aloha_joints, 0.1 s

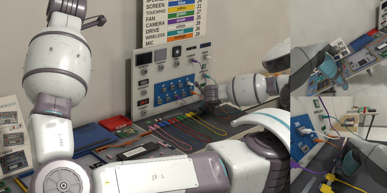R joints 111 52 -99 78 35 -68 146, 939 -508 7, 58 4 -81, 6 -100 -1, 0, tips 25 44 133, 27 72 135, 9 54 87. L joints 129 77 -55 110 86 -98 30, 609 460 482, 0 0 -100, -100 0 0, 119, tips 21 14 152, 30 -130 154, 6 -130 154. Torso joints 381. Base. Camera -397 959 887, 72 -58 -38, -63 -78 1
[2.252, 1.352, -0.966, 1.919, 1.506, -1.706, 0.530, 1.00, 0.021, 0.014, 0.152, 0.030, -0.130, 0.154, 0.006, -0.130, 0.154, 1.933, 0.903, -1.733, 1.369, 0.607, -1.186, 2.552, 0.00, 0.025, 0.044, 0.133, 0.027, 0.072, 0.135, 0.009, 0.054, 0.087, 0.381, 0.000, 0.000, 0.000]

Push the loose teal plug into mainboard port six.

[2.252, 1.352, -0.966, 1.919, 1.506, -1.706, 0.531, 1.00, 0.021, 0.014, 0.152, 0.030, -0.130, 0.154, 0.006, -0.130, 0.154, 1.930, 0.881, -1.724, 1.352, 0.619, -1.252, 2.583, 0.00, 0.025, 0.048, 0.131, 0.028, 0.068, 0.134, 0.009, 0.054, 0.085, 0.381, 0.000, 0.000, 0.000]
